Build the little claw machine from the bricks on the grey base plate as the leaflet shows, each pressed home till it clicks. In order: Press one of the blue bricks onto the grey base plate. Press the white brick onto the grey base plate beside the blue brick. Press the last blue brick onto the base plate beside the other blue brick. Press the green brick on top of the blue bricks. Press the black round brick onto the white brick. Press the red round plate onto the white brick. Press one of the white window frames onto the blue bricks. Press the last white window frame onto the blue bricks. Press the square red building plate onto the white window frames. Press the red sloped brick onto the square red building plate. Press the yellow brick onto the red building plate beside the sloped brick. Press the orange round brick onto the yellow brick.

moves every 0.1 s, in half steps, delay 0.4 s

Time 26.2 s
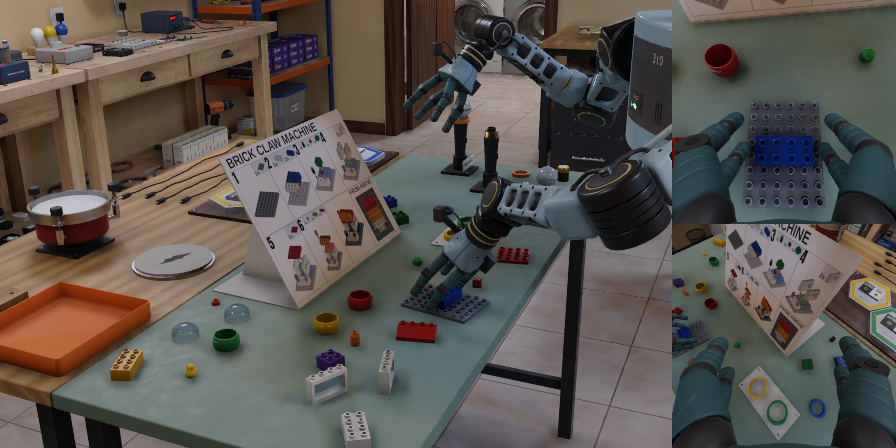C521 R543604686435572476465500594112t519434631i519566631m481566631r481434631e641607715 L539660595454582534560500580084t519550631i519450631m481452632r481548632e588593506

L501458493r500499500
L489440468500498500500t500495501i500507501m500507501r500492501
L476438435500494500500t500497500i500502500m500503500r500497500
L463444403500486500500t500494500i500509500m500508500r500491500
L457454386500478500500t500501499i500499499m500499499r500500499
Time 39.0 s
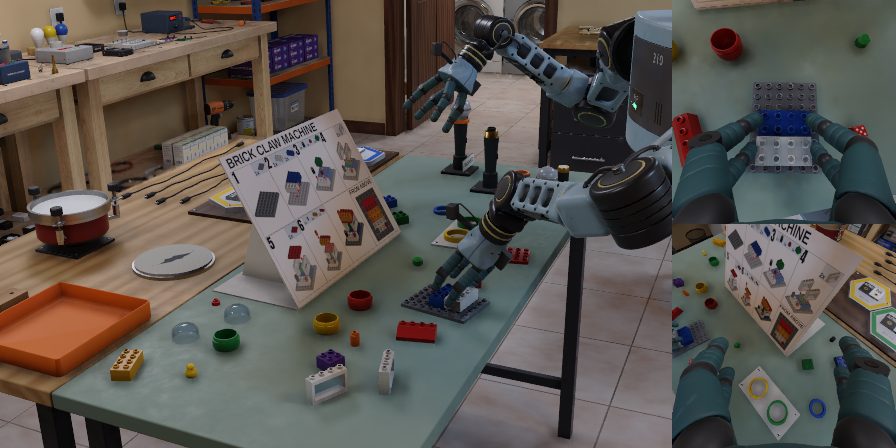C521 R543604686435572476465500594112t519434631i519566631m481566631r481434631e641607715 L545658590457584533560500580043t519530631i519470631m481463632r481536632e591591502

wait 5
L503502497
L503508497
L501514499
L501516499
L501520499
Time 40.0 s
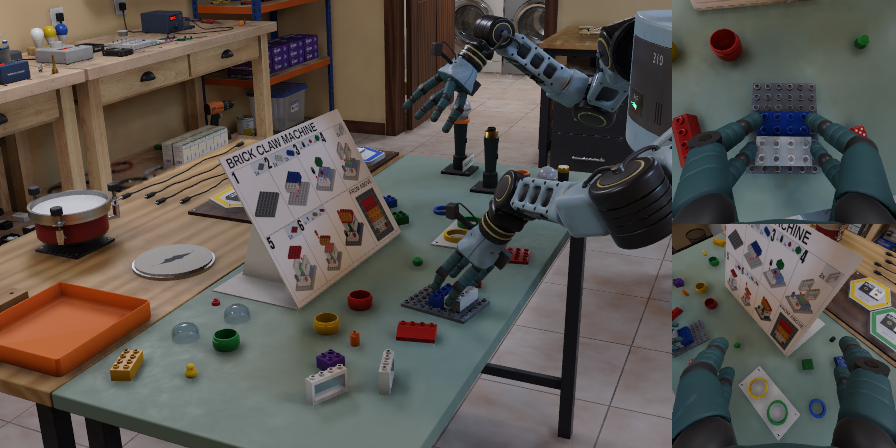C521 R543604686435572476465500594112t519434631i519566631m481566631r481434631e641607715 L545658591457584533560500580043t519530631i519470631m481463632r481536632e590591502

L501522499
L501524499
L501526499
L501524499
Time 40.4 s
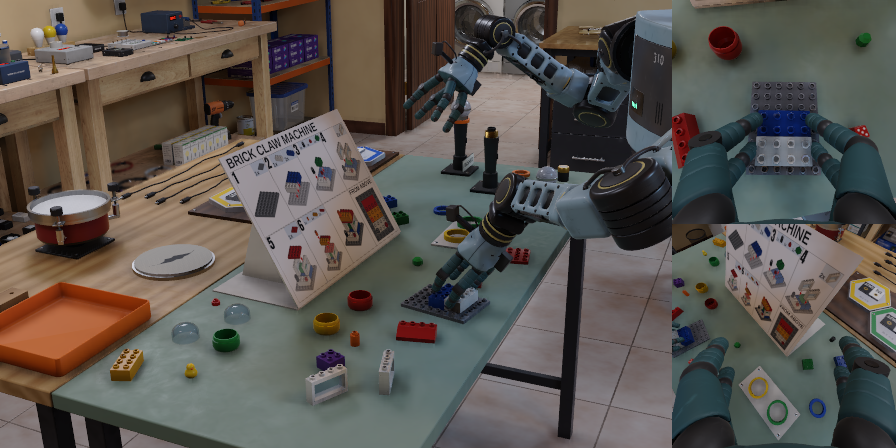C521 R544604686435572476465500594112t519434631i519566631m481566631r481434631e641607715 L545659590457584533560500580043t519530631i519470631m481463632r481536632e591592502

L501526499
L501526499
L501528499
hold
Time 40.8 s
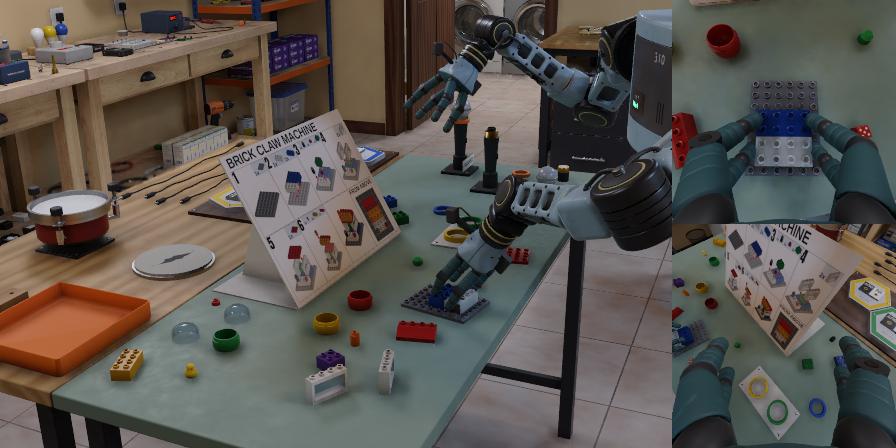C521 R544604686435572476465500594112t519434631i519566631m481566631r481434631e641607715 L546660590457584532560500580043t519530631i519470631m481463632r481536632e591592502

L501530499
hold
hold
L499500499t500508500i500492500m500539488r500462488
L500498497t500520500i500480500m500529494r500473495
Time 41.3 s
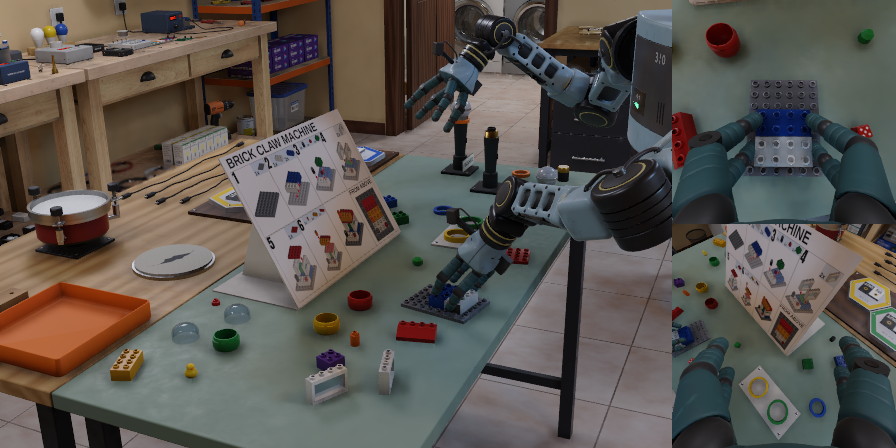C521 R544604686435572476465500594112t519434631i519566631m481566631r481434631e641607715 L546660591457584533560500580043t519530631i519470631m481463632r481536631e591593503

Lt500519500i500480500m500526496r500477496
Lm500523497r500479498
Lm500521498r500481498
Lm500518498r500483499
Li500499500m500515499r500485499
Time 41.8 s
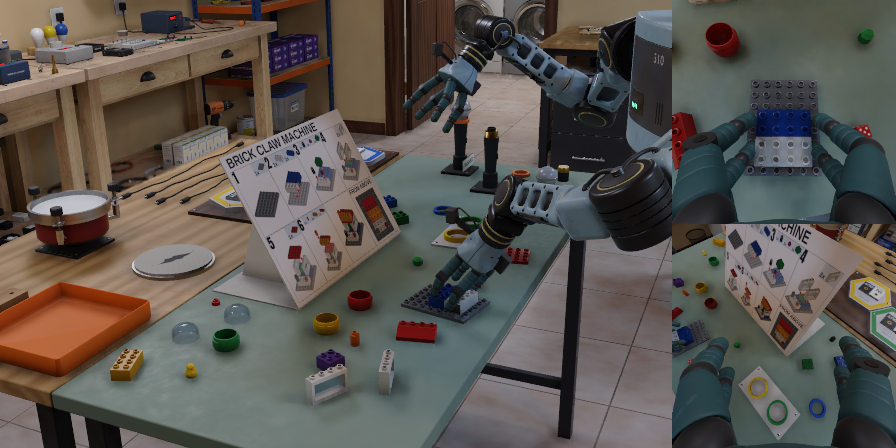C521 R543604686435572476465500594112t519434631i519566631m481566631r481434631e641607715 L545660591457584532560500580067t519543631i519459632m481463632r481536632e591592502

Lm500513499r500488499
Lm500510499r500490499
Lm500508500r500493500
Lm500505500r500495500
Lm500503500r500498500
Lm500501500r500500499
Lm500498500r500502500
Lm500496500r500504500
Lm500494499r500506500
Lm500492499r500509499
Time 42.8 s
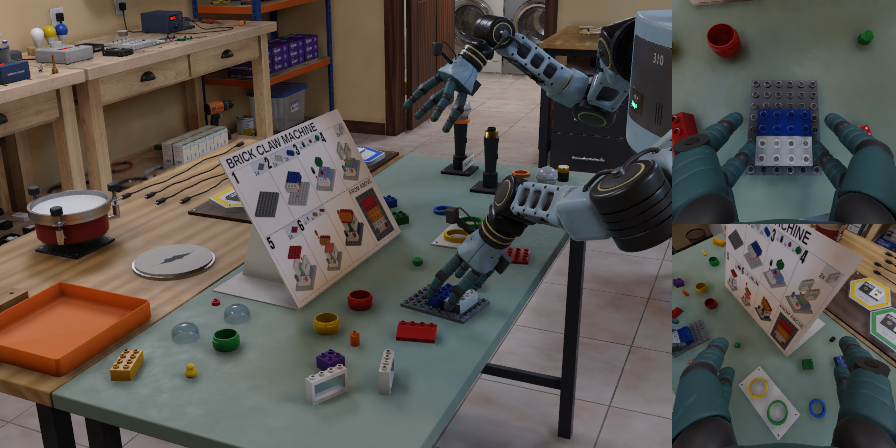C521 R543604686435572476465500594112t519434631i519566631m481566631r481434631e641607715 L545660590457584533560500580085t519550631i519449631m481462632r481538632e591592502

Lm500491499r500508499
Lr500506499
hold
hold
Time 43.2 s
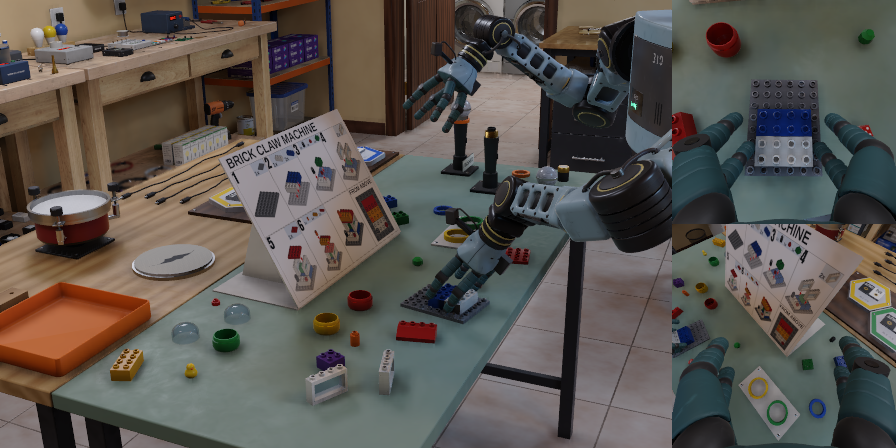C521 R543604686435572476465500594112t519434631i519566631m481566631r481434631e641607715 L545660590457584533560500580085t519550631i519449631m481457632r481543632e591592502

L501480499
L503456494
L504432470501498501500
L504420441501496501500
R503498497 L508418411504490504500
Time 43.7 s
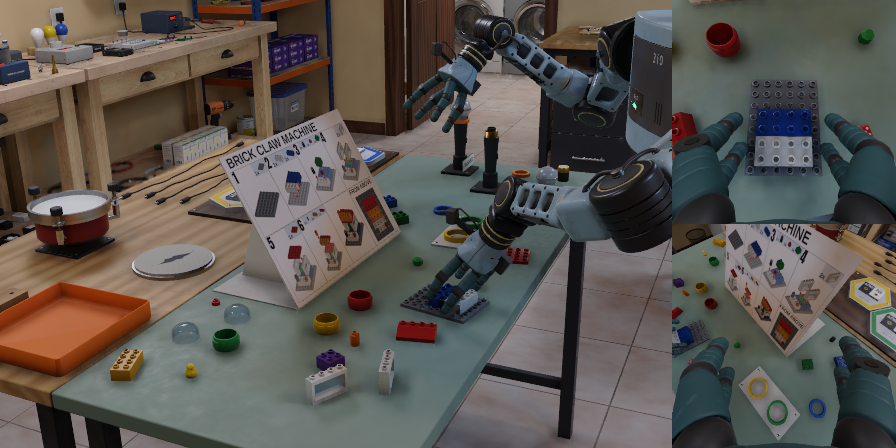C521 R543604686435572476465500594112t519434631i519566631m481566631r481434631e641607715 L545660590457584533560500580085t519550631i519449631m481450631r481550631e591592502

L509420392504486507500
L510424382506482508500
L510428377506480508500
L510430377503480508500
